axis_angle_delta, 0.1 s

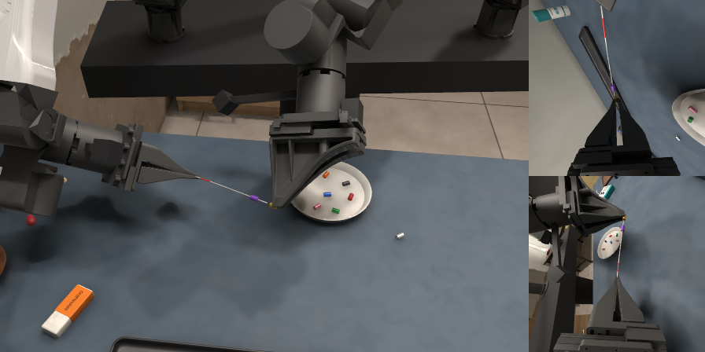R 443 -228 72, -15 86 -49, 64 -29 -71, 0. L 501 -120 88, 82 -9 -57, -49 39 -78, 5. Camera 913 -154 525, -72 3 -70, 3 100 1

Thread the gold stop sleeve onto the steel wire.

right position: 0.0 0.0 0.0; rotation: -0.12 -0.93 0.34 0.1
left position: 0.0 0.0 0.0; gripper: 0.0
